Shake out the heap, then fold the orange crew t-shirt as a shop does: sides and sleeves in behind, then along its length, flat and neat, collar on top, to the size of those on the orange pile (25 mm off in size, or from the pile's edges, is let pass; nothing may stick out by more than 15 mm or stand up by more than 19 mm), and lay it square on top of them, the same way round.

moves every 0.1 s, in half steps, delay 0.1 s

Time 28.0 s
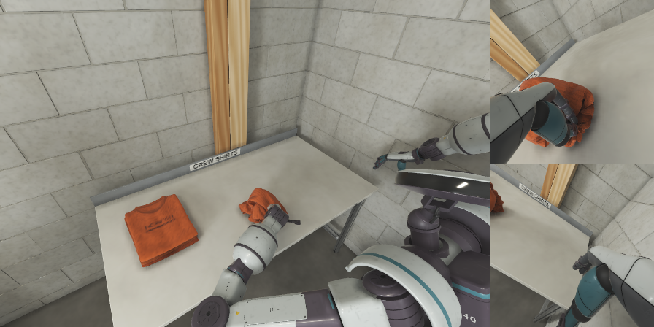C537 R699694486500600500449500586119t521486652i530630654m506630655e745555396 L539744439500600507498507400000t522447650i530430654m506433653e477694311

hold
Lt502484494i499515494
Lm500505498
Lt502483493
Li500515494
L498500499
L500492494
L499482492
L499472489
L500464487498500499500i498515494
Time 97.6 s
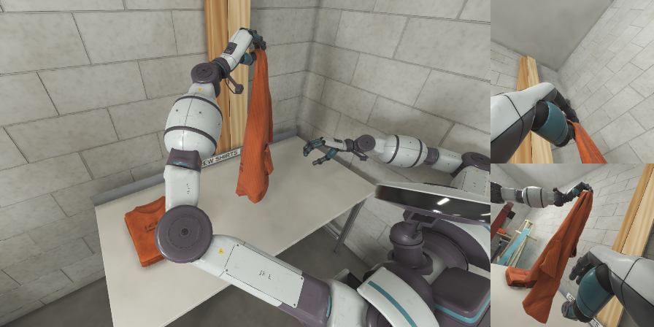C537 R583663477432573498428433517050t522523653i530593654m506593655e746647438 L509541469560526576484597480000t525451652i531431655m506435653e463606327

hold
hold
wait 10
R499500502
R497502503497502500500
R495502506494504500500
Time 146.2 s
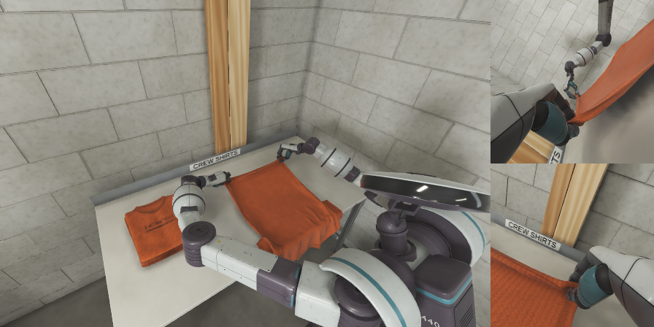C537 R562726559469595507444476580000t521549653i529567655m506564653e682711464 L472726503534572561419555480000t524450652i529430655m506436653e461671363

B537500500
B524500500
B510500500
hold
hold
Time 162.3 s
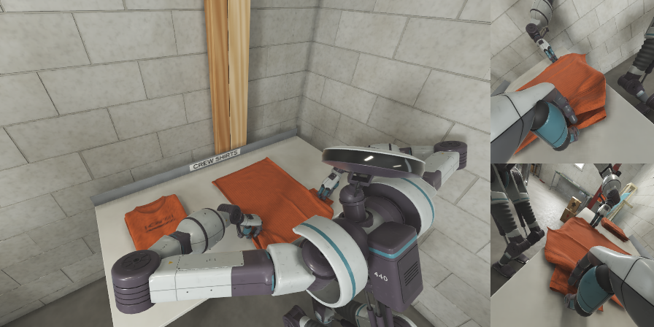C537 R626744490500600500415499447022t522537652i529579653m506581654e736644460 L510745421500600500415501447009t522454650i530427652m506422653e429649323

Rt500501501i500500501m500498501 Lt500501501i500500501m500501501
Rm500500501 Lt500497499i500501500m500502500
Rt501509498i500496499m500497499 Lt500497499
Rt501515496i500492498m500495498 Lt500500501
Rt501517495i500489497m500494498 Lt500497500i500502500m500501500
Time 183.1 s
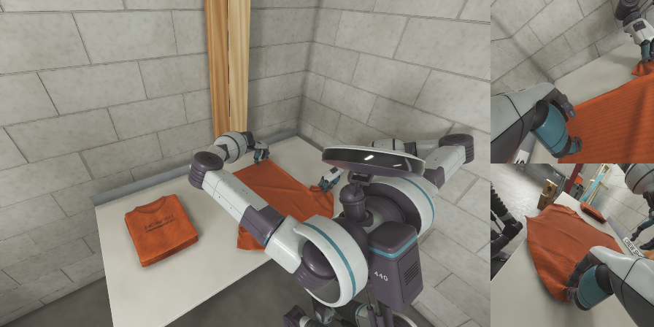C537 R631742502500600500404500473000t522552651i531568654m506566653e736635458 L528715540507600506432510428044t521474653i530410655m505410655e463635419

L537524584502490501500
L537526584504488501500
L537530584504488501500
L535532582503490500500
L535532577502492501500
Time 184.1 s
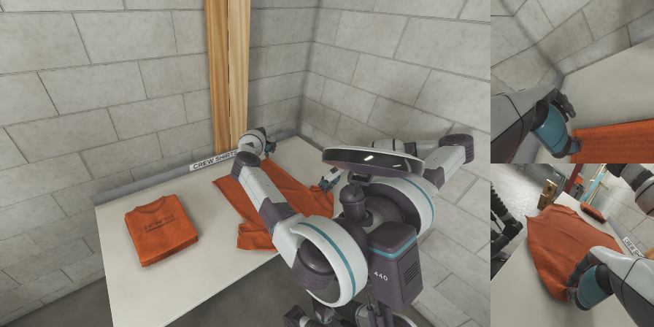C537 R631743502500600500404500473000t522552651i531568654m506566653e736635458 L546727577506600508443510418044t521474653i530410655m505410655e501654446

hold
hold
L497512503499502502500i500501500m500501500
L495524506497504503500t500498500i500503500m500502500
L495538506496506502500i500502500m500501500e529546509
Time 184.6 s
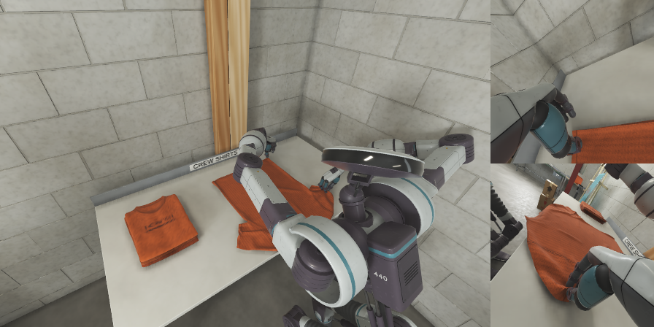C537 R631742502500600500404500473000t522552651i531568654m506566653e736634458 L546728579506600508444510418044t521474653i530410655m505410655e503656446

L492540506495508503500t500493499i500504499m500502499e541554511
L495544503495508503500t500498500i500503500m500503500
L497538503496506505500t500499500i500502500m500501500
L499536502t500494499i500505499m500503499
L499532502t500499500i500501500m500502500
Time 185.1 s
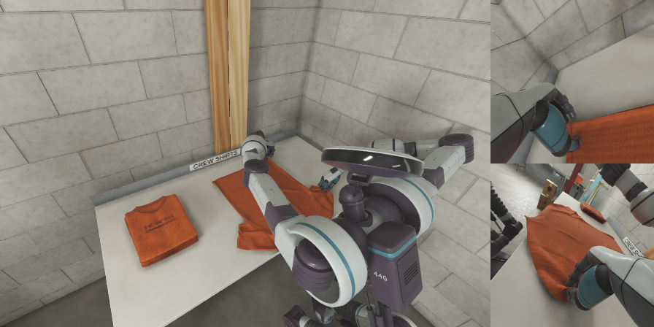C537 R631742502500600500404500473000t522552651i531568654m506566653e736634458 L544739580504600504439505421036t521470653i530414655m505413654e513667449

L499528502t500498500i500502500
L500520500t500502501i500498501
L500514500
L500510500
L500508500
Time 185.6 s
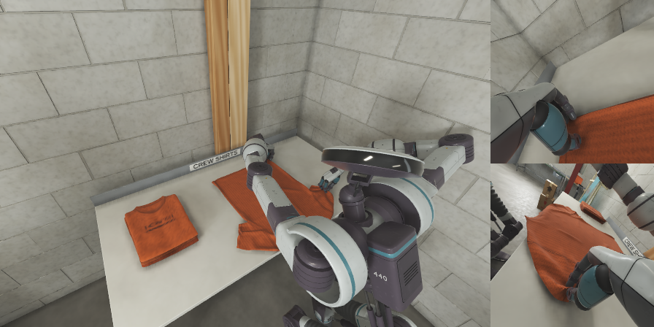C537 R631742502500600500404500473000t522552651i531568654m506566653e736634458 L544745580503600504438505421032t522468653i530416655m505415654e517671450

Lt500502500
Lm501499500
Lt500503501
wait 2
L498508499t500500501i500502499m499501500
L498508496t500498500i500503500
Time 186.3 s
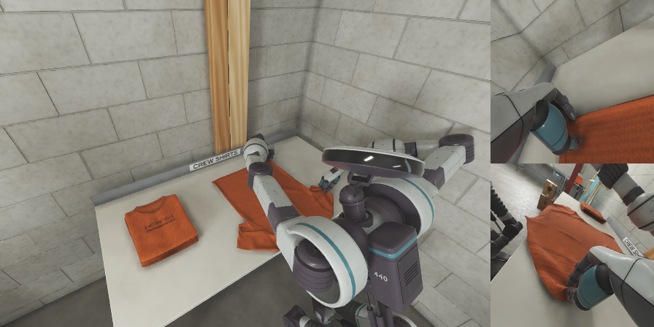C537 R631742502500600500404500473000t522552651i531568654m506566653e736635458 L544745580502600503438504421033t521468653i530415655m506415654e518671450

L497508495t501490498i500507498m500503499
L495508496t502483495i499512497m500506498
L495508496t502478493i499515496m500508498
L497504495
L497500495t501490497i500507498m500505499
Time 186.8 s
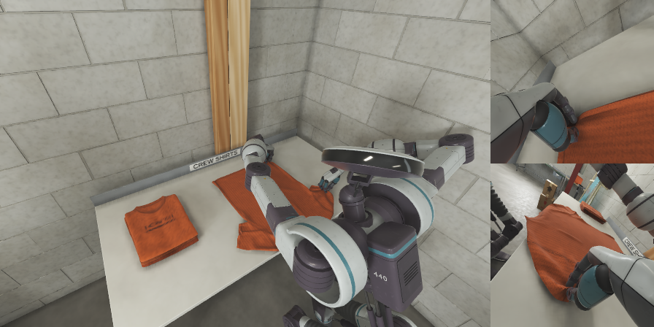C537 R631742502500600500404500473000t522552651i531568654m506566653e736635458 L543745579503600503438504421006t523451649i529428652m506421652e514671449

L497500495i500507498
L495500496t501493498i500508498m500504500
L495500496t501492498i500509498
L495502496t501491497i500509497m500503499
L495502496t501490497i500511496m500504499
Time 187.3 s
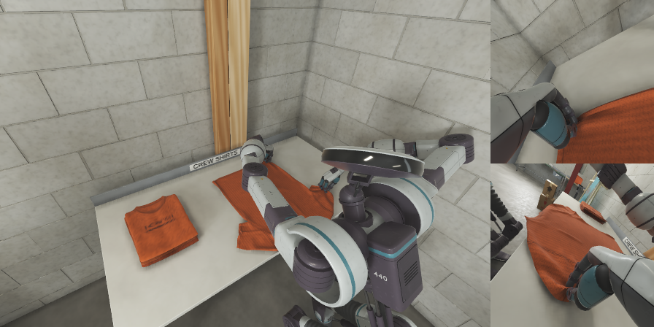C537 R631742502500600500404500473000t522552651i531568654m506566653e736634458 L542745578503600504438504421000t523446648i529430653m506427652e511670448

L497502495
L498502496
Lt502491497i500510497m501504499
hold
Li499511496
Lt502489496i499512495m500504499
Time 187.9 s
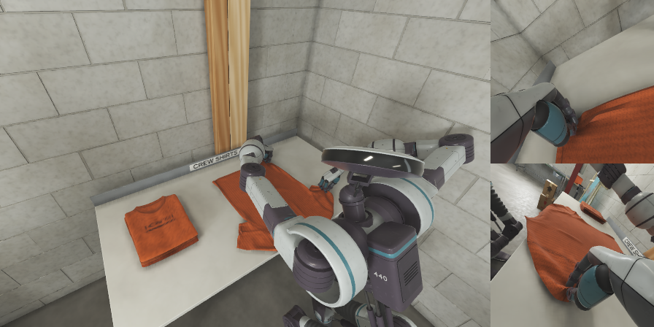C537 R631742502500600500404500473000t522552651i531568654m506566653e736635458 L542745577503600504438505421000t522444649i530432653m506430652e508670447

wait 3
R500486500499498502500 L498498499
R498472499498496506500 L498492499501502498500
R497458497497494510500 L497486497503502497500i499513496m500504499
R495452493494494513500 L495484496505502497500t502489496
R491446492494494516500 L495482496505502497500i499513495
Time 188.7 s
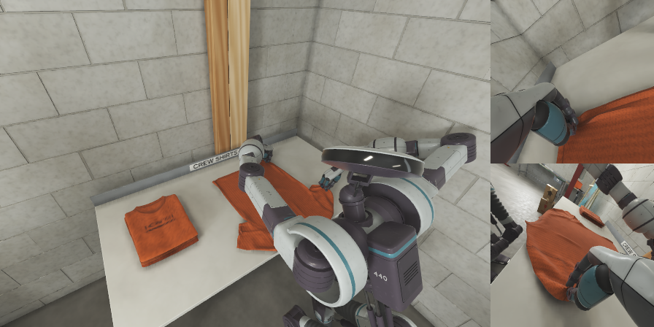C537 R630737502496600499404496471000t522552651i531568654m506566653e736632456 L542744576504600504438506422000t521443649i530432653m506432652e506669446

R488446490494492516500 L495482496504504495500t503487495i499513494m500504498
R483446486494492513500 L494482495504504495500
R477448483494492510500 L492484494507502495500i499513495
R470450480495494509500 L488486492507502495500
R465454476496492507500 L487488491505502494500
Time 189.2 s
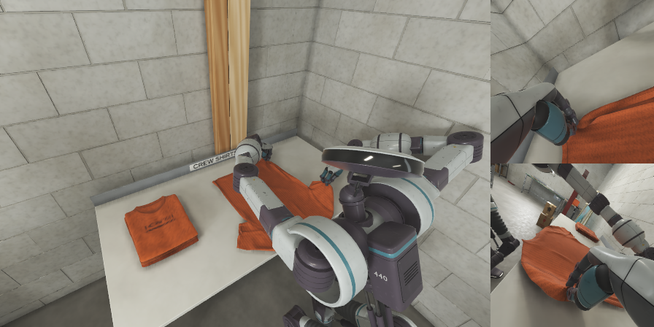C537 R626723499484598494408482465000t522552651i531568654m506566653e738629453 L540739575507599509436512424000t521444649i530433654m506433652e499668444

R462458473498492506500 L488488492506502492500t503487495
R462462473498492506500 L487490491508502494500i499514494
R456464471499494502500e494512513 L485490490508504494500
R454468471500494497500 L485490490508504494500t503486494
R452472467501494496500 L485490490506502492500
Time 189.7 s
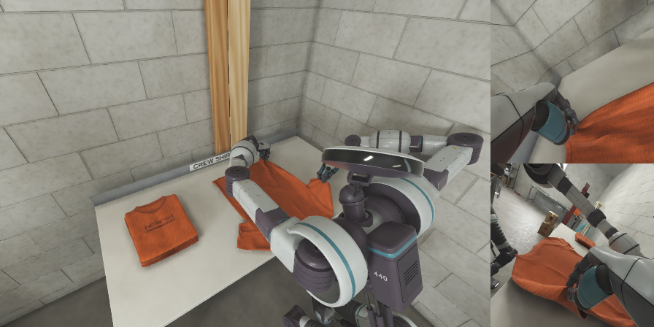C537 R616712492480597491411478460000t522552651i531568654m506566653e738631454 L537736573513598515435520426000t521443650i531433654m506434652e491669439

R450476466503494497500 L483496489505502494500
R449482464502492494500 L485496490505502494500
R448488466504492493500 L483496489508502494500
R448494466505494491500e462656544 L485498490508504494500
R448494469506496490500e447644547 L482498490506502492500
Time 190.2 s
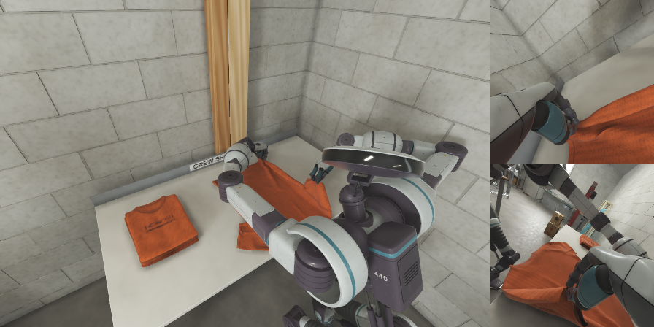C537 R603707483486599492413484453000t522552651i531568654m506566653e734651462 L533734571518596521435528429000t521443649i531433654m506435651e484673434

R449494467508494488500 L486498488506502492500
R453496468508494488500 L485496490507502495500
R461498472506496490500 L488500492504502495500
R470498480504496493500 L491500495504502495500
R483500489
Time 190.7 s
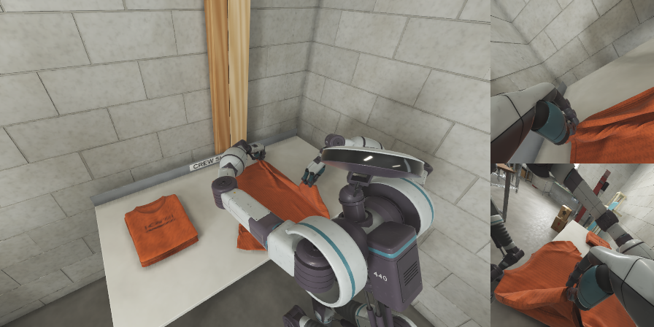C537 R591706476496600498414496449000t522552651i531568654m506566653e719681474 L530734569524594525435535432000t521443649i531433654m506435651e479677430

R494500495501500498500
hold
L501498498
hold
hold
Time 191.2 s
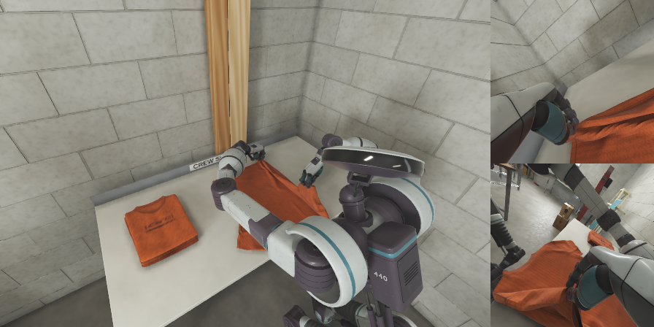C537 R589706475498600499414498448000t522552651i531568654m506566653e715684477 L529734568525593526435536433000t521443649i531433654m506435651e478678429

hold
hold
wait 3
R488502492501498498500 L497498500501500498500
R476504485504496495500 L494494498503500497500
R464508477504496493500 L488490495504502495500
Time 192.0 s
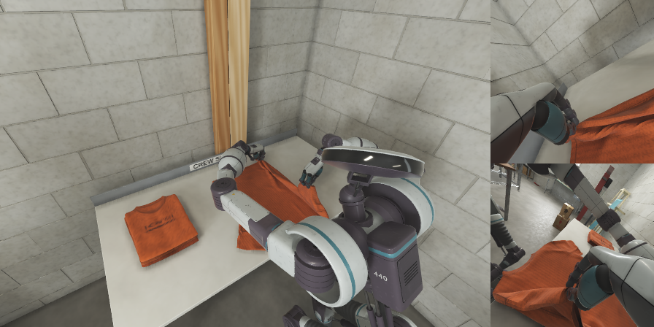C537 R588706474498600499415498448000t522552651i531568654m506566653e714685477 L529733568525593526436537433000t521443649i531433654m506435651e478678429

R458512472505496491500 L485488493508502494500
R453518468508494491500 L485492493508502494500
R452520467508492491500 L484496491506502492500
R452524467506492492500 L485498490508502491500
R456528468505494494500 L483502489508502491500
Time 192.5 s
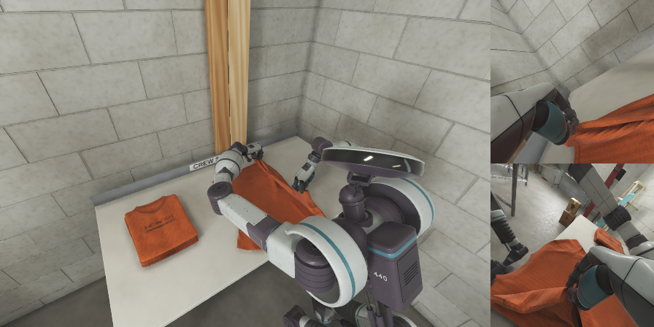C537 R577710468506600504418507444000t522552651i531568654m506566653e696696486 L526731567530590531437543436000t521443649i531433654m506435651e475682426

R458532469504494495500 L482508487509504492500
R459536471503492497500 L479510488509504492500
R462542473503492497500 L481514489508502491500
R465546476503494497500 L481516489508502491500
R471548478504494495500 L482518487511502491500
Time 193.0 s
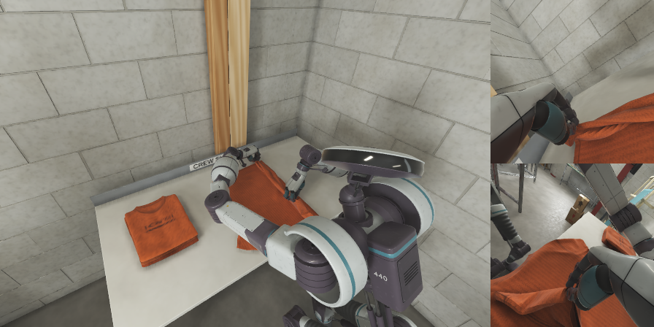C537 R566719460511599508422513439000t522552651i531568654m506566652e680705490 L521732564538585537439553441000t521443649i531433654m506435651e473690421

R474550481504492495500 L482516487511502491500
R479548485504492498500 L483518489508502491500
R483546489504494498500 L484516491508502491500
R489538491503496497500 L488516492506502492500
R492530494501496498500 L493512496504502495500
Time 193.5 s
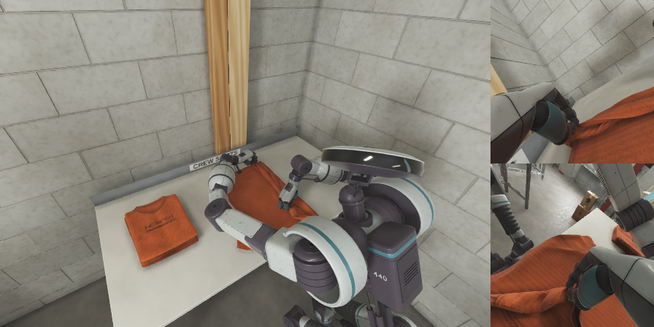C537 R560731456514598512426518435000t522552651i531568654m506566652e672712489 L517736561546578542443562447000t521443649i531433654m506435651e474699417

R497516497
L500502500
R500500500 L501500498
hold
hold
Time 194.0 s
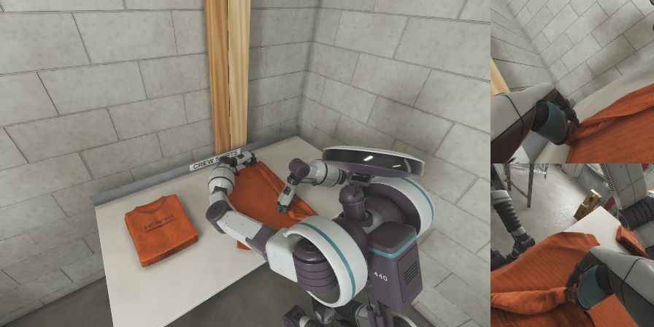C537 R559735455514598513427519434000t522552651i531568654m506566652e671714489 L516738561548577543444564448000t521443649i531433654m506435651e474701416

hold
hold
R501502498501498498500 L495496496
R501506498503496497500 L489494491
R498512499504496495500 L480492486
R498514499505496494500 L476494482501500498500
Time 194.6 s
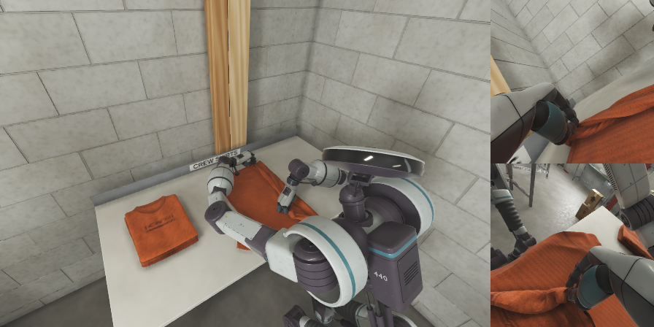C537 R559736455515598514429521433000t522552651i531568654m506566652e670714489 L515737560548577543444564448000t521443649i531433654m506435651e473701415

R498514499507494495500 L474498481
R501514498508494494500 L474504481501502498500
R503514497506496492500 L474506481503502497500
R501510498505496494500 L479510482
R500508497504496495500 L483512486503500497500t503487495i498514494
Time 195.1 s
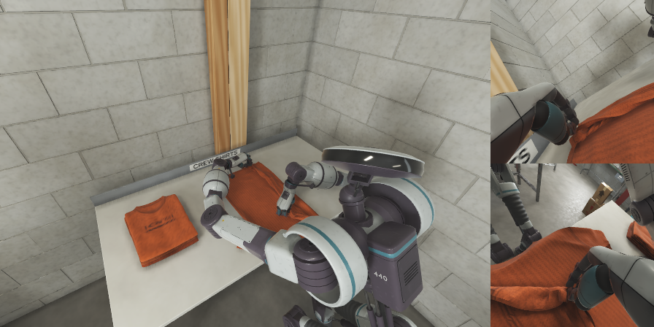C537 R560740455520596520433528431000t522552651i531568654m506566652e667715489 L508737555549575544444566450000t521443649i531433654m506435651e469702411

R500506497505498497500 L487508491t501510504i499499501m500496504
L493506496t501506504i499503501m500499504
L497502497t501504503m500501502
R502500501 Lt501495499i500506498m500502499
Lt502487496i499511496m500505498
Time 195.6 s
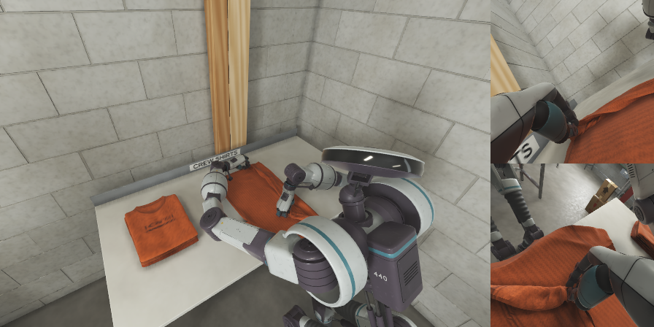C537 R560741455521595523435531431000t522552651i531568654m506566652e664715490 L506739553550574545445567450000t521449653i530434655m506435655e469704409

Lt501492497i500507497m500503499
Lt501498499i500503499m500501500
Lt501499500m500499500
Lt501498499m501500500
Lt501497499
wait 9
Li500502499
hold
Lt501498499
hold
hold
Rt502516494i498486495
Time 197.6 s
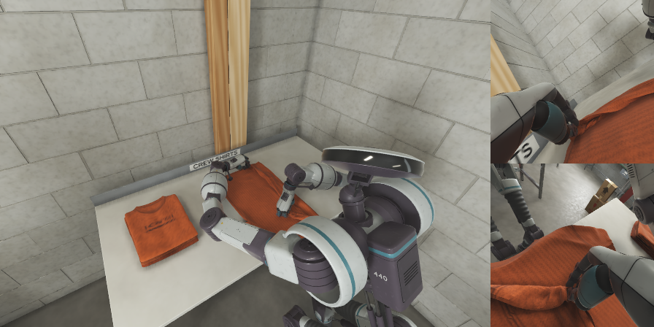C537 R560741455521595523435531431000t522552651i531568654m506566652e665715490 L506739553550574545445567450000t521449652i530434655m507436654e469704409

Rt501507497i499494497m500502500
Rt500491501i499506499m500511501
Rt500481502i500514500m500514501
Rt500480503i500515501m500514502
Rt500488502i500509501m500507501
hold
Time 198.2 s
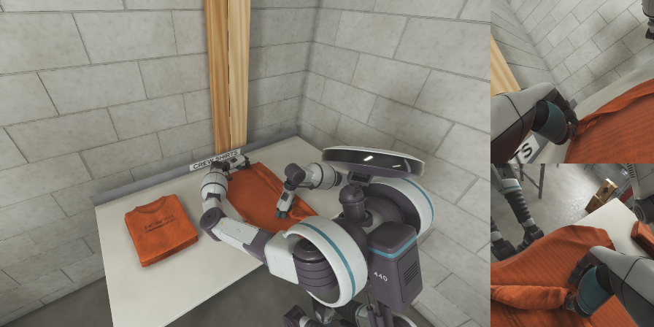C537 R560741455521595523435531431028t521534653i530583654m506582654e665715490 L506739553550574545445567450000t521449652i530434655m507436654e469704409

hold
Rt500501500
Rt500501500
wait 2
L495482490497500503500
L487464481494500508500t500499500i500501500m499499500
L479446469490500512500t500505500i500496500m499495500
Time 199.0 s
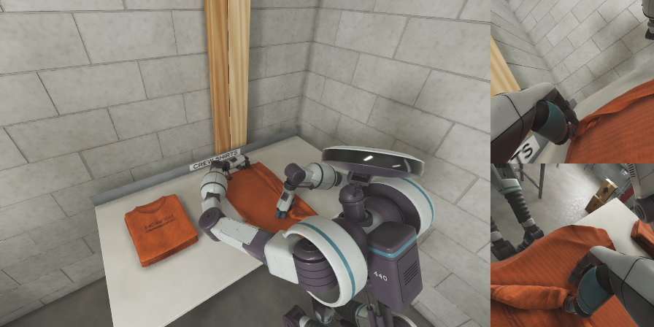C537 R560741455521595523435531431030t522533653i530584654m506583654e665715490 L505737552549576544444566449000t521449652i530434655m506436654e468704408

L476442461487502515500m500496501
L472444450488504514500t501507501i500493501m500494501
L470452443491508511500t500503500i500497500m500497500
L467460437491510508500t500505501i500496500m500495500
L466458435492510509500t500501500i499500499m500498500
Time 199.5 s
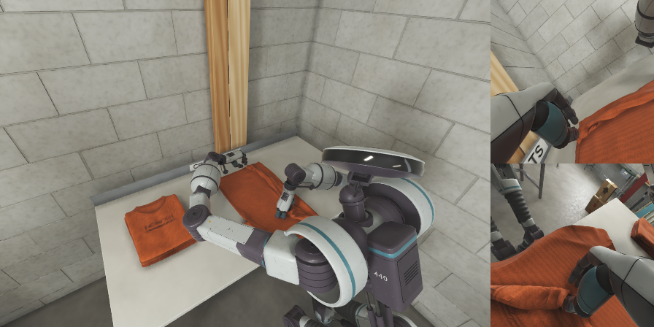C537 R560741455521595523435531431030t522533653i530584654m506583654e665715490 L498724540540584536435554446006t521455653i530428655m506429654e454690399

L469460432492510509500t501504500i499496500m500496500
L471460429492510509500t501501500i500499500m500499500
L470464424492510509500t500504500i500496500m500496500
L469468422492510509500t500502500i500498500m500498500
L469470419491510508500t500505500i500495500m500495500
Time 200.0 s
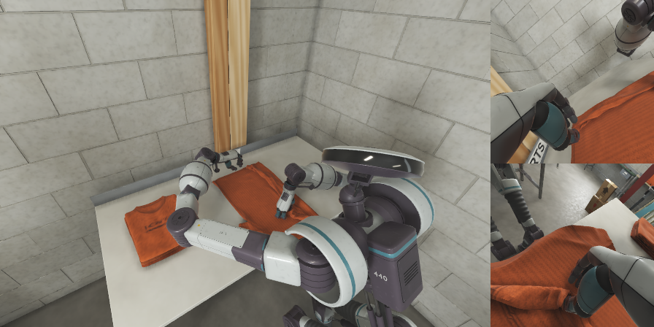C537 R560741455521595523435531431030t522533653i530584654m506583654e665715490 L489714521535590528427544448015t521460653i530425655m506424654e443679386

L472470416491510508500t500501500i500498500m500498500
L472474413492510509500t500504500i500496500m500496500
L473478409492510509500t500502500i500499500m500498500
L472482403491510508500t500505500i500496500m500495500
L472484400491510508500t500501500i500499500m500499500
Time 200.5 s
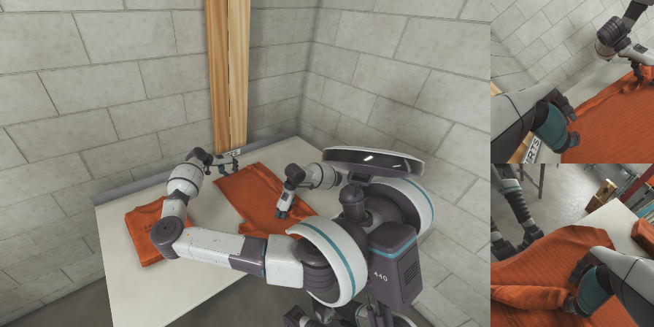C537 R560741455521595523435531431030t522533653i530584654m506583654e665715490 L481708498529594519420535452024t521464653i530420655m506420654e435671369

L474488404494510508500t500504500i500496500m500496500
L477492412494510508500t500502500i500498500m500499500
L483498428493508505500t500505500i500495500m500496500
L487498444495506503500t500506500i500494500m500495500
L492502469m500495500
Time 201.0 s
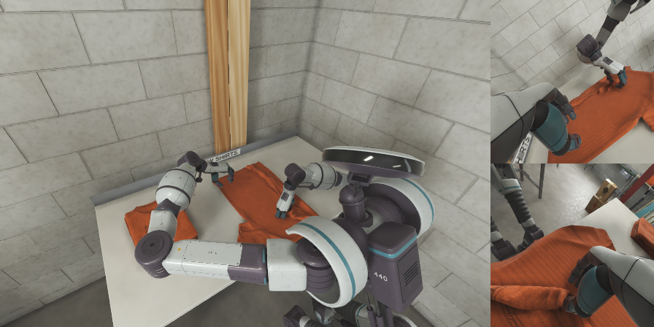C537 R560741455521595523435531431030t522533653i530584654m506583654e665715490 L474706475523596513414527456035t521470653i530414655m506415654e430667351

hold
hold
hold
R498494493499500502500
R496486486496500505500
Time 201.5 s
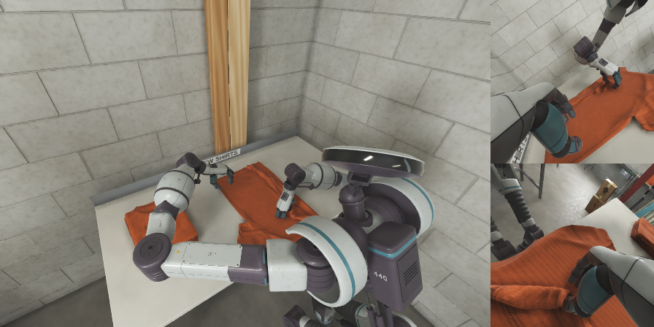C537 R560741455521595523435531431030t522533653i530584654m506583654e665715490 L473706473523597512414526456042t521473653i530411655m506411654e429666348

R494480482493500505500
R496476483492498506500
R498470487491496508500 L500500500
R504466493491494508500
R507462495488494508500
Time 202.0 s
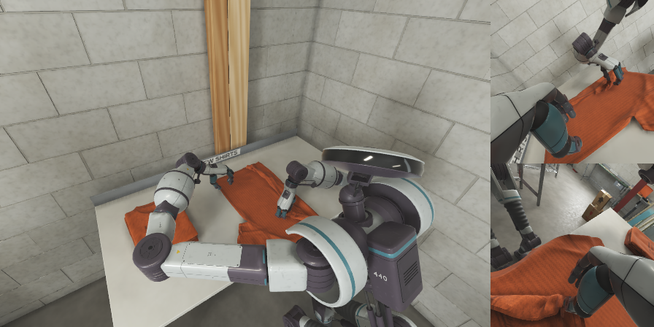C537 R558735451515597517434523428030t522533653i530584654m506583654e665715490 L473706473523597512414526456042t521473653i530411655m506411654e430666348

R507462498488494508500
R509464502491492508500
R507468504491492508500
R507472504492494506500
R507478504495498503500
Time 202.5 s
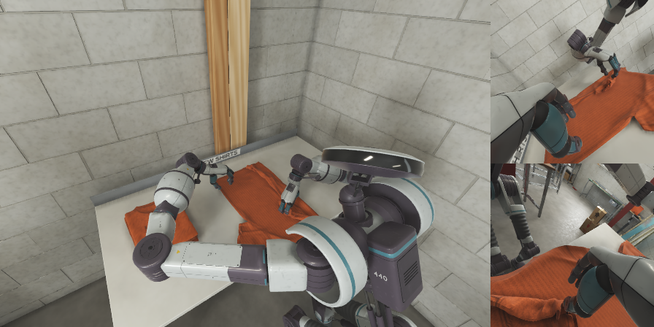C537 R560725450507599509438511423030t522533653i530584654m506583654e669712490 L473706473523597512414526456042t521473653i530411655m506411654e429666348

R506488502496498502500
hold
hold
hold
hold
R511502515t500501500i500499500m500499500
